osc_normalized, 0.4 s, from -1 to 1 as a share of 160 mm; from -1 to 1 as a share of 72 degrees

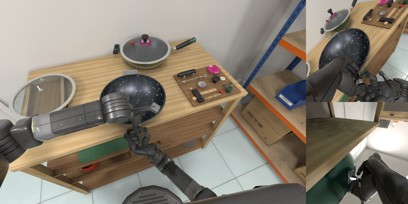R 368 5 84, 55 0 84, 1 100 0, 6, tips 18 31 107, 18 62 108, 7 43 73, -10 41 64, -21 39 58. L 367 -3 90, -23 -7 -97, -96 17 22, 43, tips 15 -17 125, 21 -77 125, 4 -72 126, -12 -72 122, -27 -71 109. Base. Head -10 52. Camera 65 -12 631, 60 -11 -79, -17 -98 0

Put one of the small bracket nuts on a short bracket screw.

[-0.024, 0.000, -0.036, 0.000, 0.000, 0.000, 0.86, 0.000, 0.000, 0.000, 0.000, 0.000, 0.000, 0.000, 0.000, 0.000, 0.000, -0.007, 0.006, 0.001, 0.000, 0.012, 0.000, 0.000, 0.000, 0.000, 0.000, 0.000, 0.41, 0.000, 0.000, 0.000, 0.000, 0.000, 0.000, 0.000, 0.000, 0.000, 0.000, 0.000, 0.000, 0.000, 0.000, 0.000, 0.000, 0.000, 0.000, 0.000, 0.000]
